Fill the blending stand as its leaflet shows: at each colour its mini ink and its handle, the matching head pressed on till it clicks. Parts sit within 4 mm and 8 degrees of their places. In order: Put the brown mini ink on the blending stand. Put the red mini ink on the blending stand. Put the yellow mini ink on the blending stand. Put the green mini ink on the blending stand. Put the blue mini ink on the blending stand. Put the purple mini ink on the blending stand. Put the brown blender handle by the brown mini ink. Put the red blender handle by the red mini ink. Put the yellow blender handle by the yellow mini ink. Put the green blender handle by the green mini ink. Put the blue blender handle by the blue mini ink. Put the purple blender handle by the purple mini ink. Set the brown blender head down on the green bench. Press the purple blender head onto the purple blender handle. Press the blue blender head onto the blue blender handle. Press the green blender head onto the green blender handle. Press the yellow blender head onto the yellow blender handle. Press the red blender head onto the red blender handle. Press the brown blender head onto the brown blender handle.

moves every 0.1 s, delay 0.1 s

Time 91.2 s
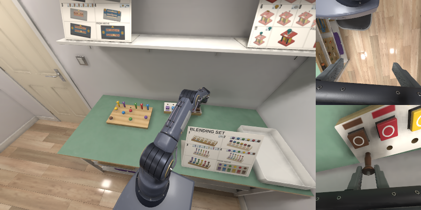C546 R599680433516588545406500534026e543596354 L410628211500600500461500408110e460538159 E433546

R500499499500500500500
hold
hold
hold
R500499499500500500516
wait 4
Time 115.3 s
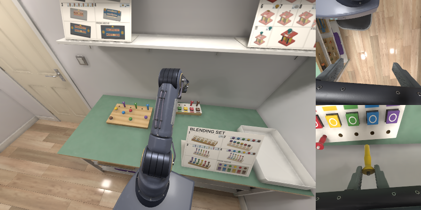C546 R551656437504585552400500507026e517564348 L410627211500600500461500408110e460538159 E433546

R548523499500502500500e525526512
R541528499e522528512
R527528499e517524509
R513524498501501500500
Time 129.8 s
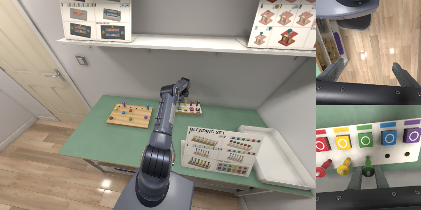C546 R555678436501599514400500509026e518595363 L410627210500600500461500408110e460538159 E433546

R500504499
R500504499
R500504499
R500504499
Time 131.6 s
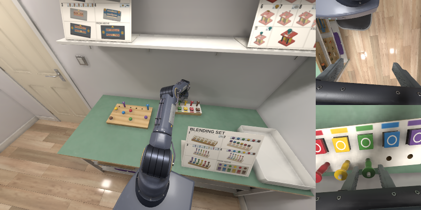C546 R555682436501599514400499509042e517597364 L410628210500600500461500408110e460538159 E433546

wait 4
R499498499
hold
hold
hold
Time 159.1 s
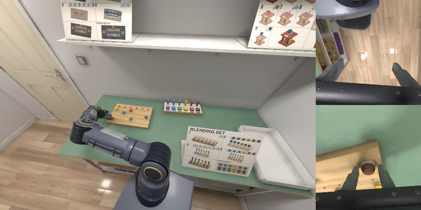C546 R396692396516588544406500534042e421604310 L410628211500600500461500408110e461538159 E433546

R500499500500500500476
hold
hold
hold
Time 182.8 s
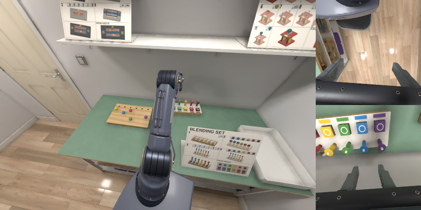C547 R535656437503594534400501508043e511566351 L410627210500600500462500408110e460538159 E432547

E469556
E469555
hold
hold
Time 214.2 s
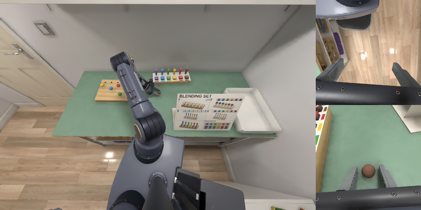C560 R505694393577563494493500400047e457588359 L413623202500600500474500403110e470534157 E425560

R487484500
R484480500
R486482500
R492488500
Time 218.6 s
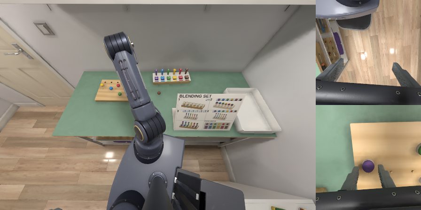C560 R451686395499600507400500495043e463562349 L413623202500600500474500403110e470534157 E425560

R500510500
R500504500
R501501499
hold
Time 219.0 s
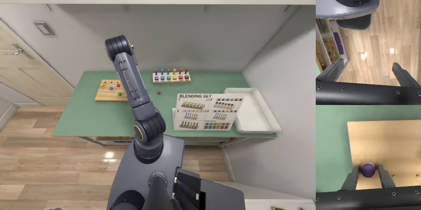C560 R451689395499600507400500495043e463565350 L413623202500600500474500403110e470534157 E425560

R501499499500500500475
hold
hold
hold
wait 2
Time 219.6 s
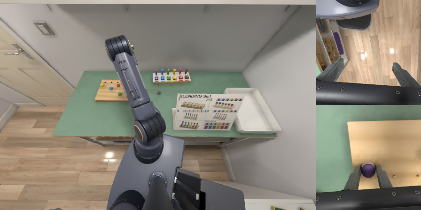C560 R451689395499600507400500495030e463565350 L413623202500600500474500403110e470534157 E425560

hold
hold
R501488500
R503475501
R508462506
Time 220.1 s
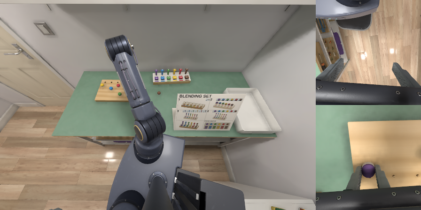C560 R451686395499600507400500495029e464561348 L413623202500600500474500403110e470534157 E425560

R514455512
R521456521
R528464528
R534475534
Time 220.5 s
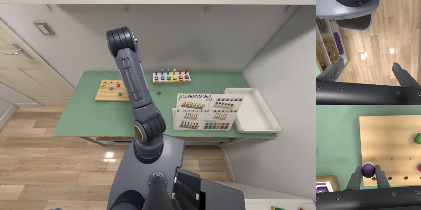C560 R458669402499600507400500495029e472554345 L413623202500600500474500403110e470534157 E425560

R538483538
R539491540
R540495540
R539499539
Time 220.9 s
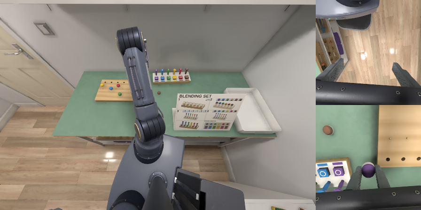C560 R473662419499600506400500495029e478560352 L413623202500600500474500403110e470534157 E425560

R540501540
R540502540
R538504537
R530507529
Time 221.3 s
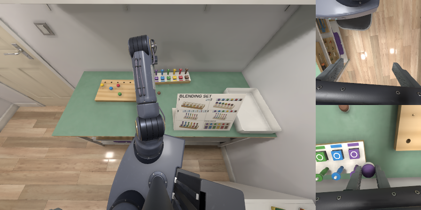C560 R490663436499600506400500495029e486574362 L413623202500600500474500403110e470534157 E425560

R519508519
R510504510
hold
hold
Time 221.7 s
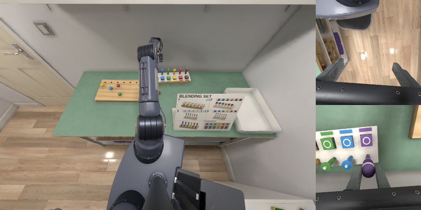C560 R497666443499600507400500495029e489582365 L413623201500600500474500403110e470534157 E425560

hold
R500499499
R500500499
R500503500
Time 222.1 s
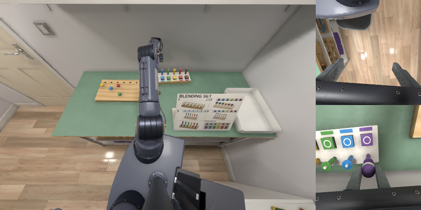C560 R497666443499600507400500495029e489582365 L413623201500600500474500403110e470534157 E425560

R500505500
R500507500
R500507499
R500506498
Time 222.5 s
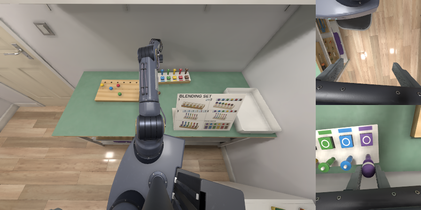C560 R497669444499600507400500495029e489584366 L413623201500600500474500403110e470534157 E425560

R500504498
R500502499
hold
R501501499
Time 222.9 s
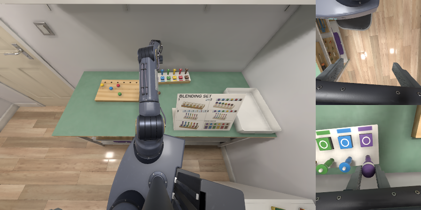C560 R497670444499600507400500495029e489584366 L413623202500600500474500403110e470534157 E425560

hold
hold
hold
R501500498
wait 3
R501502498
R501504498
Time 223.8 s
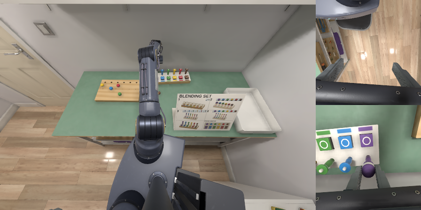C560 R497670443499600507400500495029e489584366 L413623202500600500474500403110e470534157 E425560

hold
hold
R500504499
R500506499
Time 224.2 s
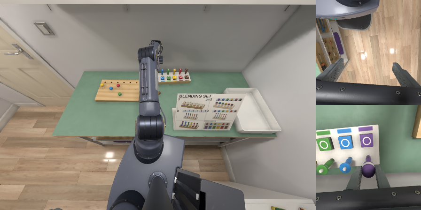C560 R497670444499600507400500495029e489584367 L413623202500600500474500403110e470534157 E425560

R501507498
R501509498
R501510498
R500511498
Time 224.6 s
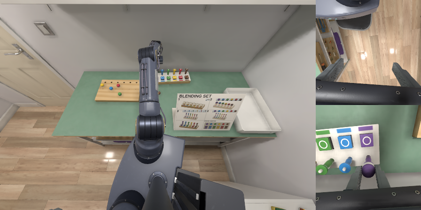C560 R497672444499600508400500495029e489585367 L413623202500600500474500403110e470534158 E425560

R501511498
R501513498
R500500500500500500500
R500500499499500500500
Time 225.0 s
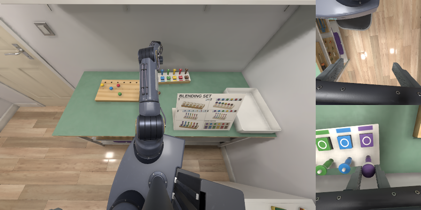C560 R497672444499600508400500495029e489585367 L413623202500600500474500403110e470534158 E425560

hold
hold
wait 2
R501500498500500500514
hold
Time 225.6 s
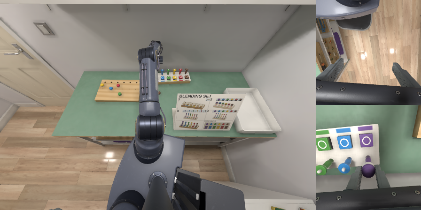C560 R497672444499600507400500495029e489585367 L413623202500600500474500403110e470534157 E425560

R501500498
hold
hold
hold
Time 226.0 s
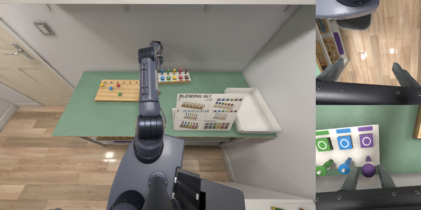C560 R497672443499600507400500494043e489585367 L413623202500600500474500403110e470534157 E425560

hold
hold
R500488499
R499476498
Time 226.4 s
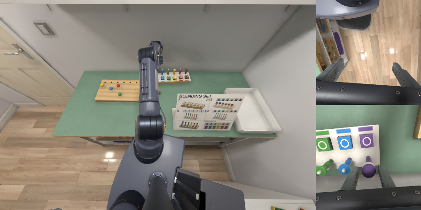C560 R497672443499600507400500495043e489584366 L413623201500600500474500403110e470534157 E425560

R492467495
R481465490
R466475484
R454489479
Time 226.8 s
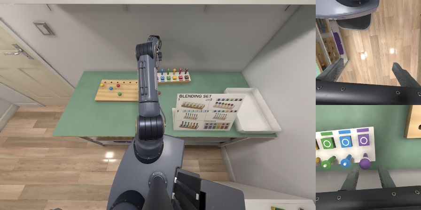C560 R491659441499600507400500494043e485574362 L413623201500600500474500403110e470534157 E425560

R448496477501500499500
R447497477
R447498476501500500500
R449498477
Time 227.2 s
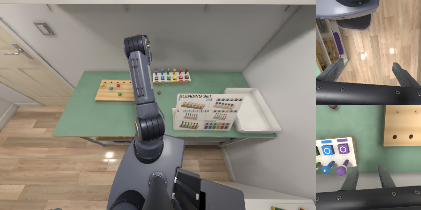C560 R469657432500600509400501495043e474565355 L413623202500600500474500403110e470534157 E425560

R449498477
R447498476501500500500
R449499477
R448500477501500501500
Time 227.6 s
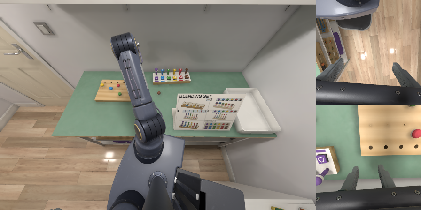C560 R447657422500600510400501495043e465562349 L413623202500600500474500403110e470534157 E425560

R447502476501500501500
R448503476501500500500
R450506477501500500500
R451508478
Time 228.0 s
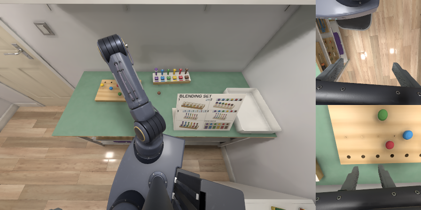C560 R424658412500599511400501495043e454563344 L413623202500600500474500403110e470534157 E425560

R451513478501500500500
R452518478501499500500
R456527480
R466533485501500501500
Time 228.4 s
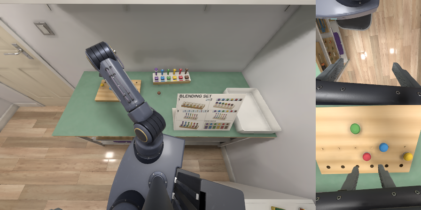C560 R404665404500599512400501494043e443570341 L414623202500600500474500403110e471534157 E425560

R478533490
R490527494501500501500
R498515498
hold
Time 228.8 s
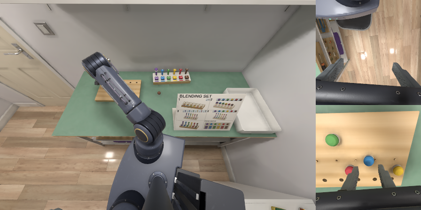C560 R395678400500599513400500495043e437578341 L414623202500600500474500403110e471534157 E425560

hold
hold
R500505501
R500512502
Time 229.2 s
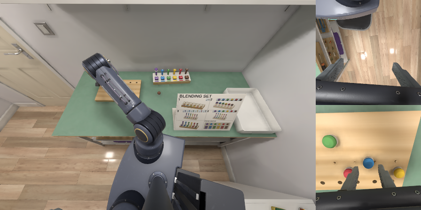C560 R395679400499599513400500495043e437579341 L414623202500600500474500403110e471534157 E425560

R501518502501500500500
R501519503
R501516502
R501510501
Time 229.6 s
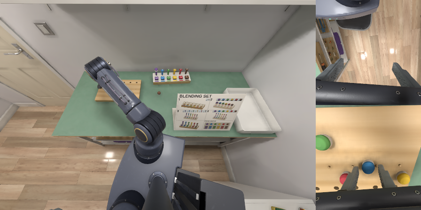C560 R395687402500599514400500495043e436584343 L414623202500600500474500403110e471534157 E425560

R501505500
hold
R500499499
R500498499500500500475
hold
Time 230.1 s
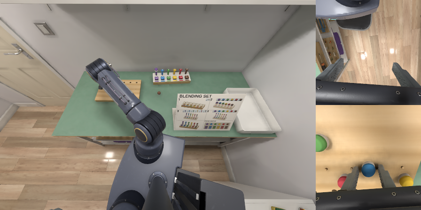C560 R395689402499599514400500495043e435586343 L414623202500600500474500403110e471534157 E425560

R501499499
hold
hold
hold
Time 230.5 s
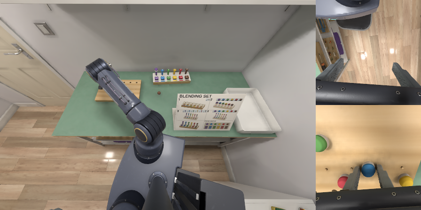C560 R395689402500599514400500495030e435586343 L414623202500600500474500403110e471534157 E425560

hold
hold
R501488500
R504475501
R510461503
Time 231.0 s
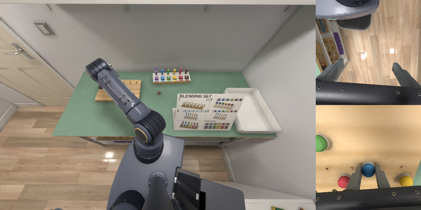C560 R395686402499599514400500495029e437582342 L414623202500600500474500403110e471534157 E425560

R518454505
R529453509
R537460512
R543468515
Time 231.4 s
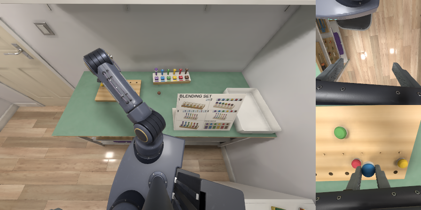C560 R404668405499599514400500494029e445568342 L414623202500600500474500403110e471534157 E425560

R548473517
R550480518
R552485518
R554489519
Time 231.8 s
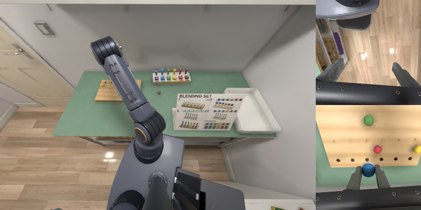C560 R425658413499599514400500494029e458560344 L414623202500600500474500403110e470534157 E425560

R553492518
R553494518
R554496519
R554498519
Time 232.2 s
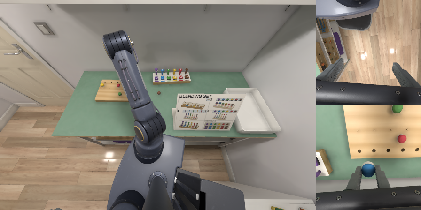C560 R447655421499599514400500494029e469558348 L413623202500600500474500403110e470534157 E425560

R553499519
R555499519
R555500518
R555502518
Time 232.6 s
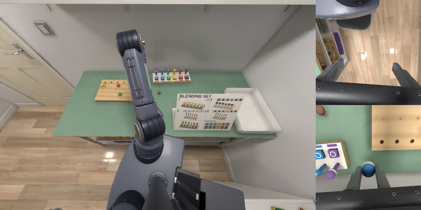C560 R470655429499599514400500494029e478561353 L413623202500600500474500403110e470534157 E425560

R554503518
R553505518
R553507518
R551510518
